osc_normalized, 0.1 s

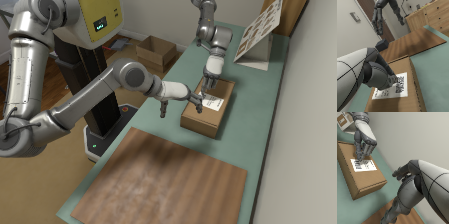R 558 -206 1001, 15 10 -98, 80 58 18, 104, tips 9 -10 133, 25 113 135, 6 112 135, -12 113 132. L 579 9 917, -6 -27 -96, -28 93 -24, 0, tips 19 -53 132, 17 -61 137, 7 -49 68, -11 -47 60. Base. Camera 726 -633 1525, -29 58 -76, 90 44 0

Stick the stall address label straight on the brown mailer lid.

[-0.002, -0.001, 0.001, 0.000, 0.000, 0.000, -0.99, 0.000, 0.000, 0.000, 0.000, 0.000, 0.000, 0.000, 0.000, 0.000, 0.000, 0.000, 0.000, 0.004, 0.092, 0.062, 0.018, -0.021, 0.043, 0.99, -0.044, 0.269, 0.062, -0.031, -0.275, 0.075, 0.000, 0.006, 0.037, 0.000, -0.006, 0.013, 0.000, 0.000, 0.000]
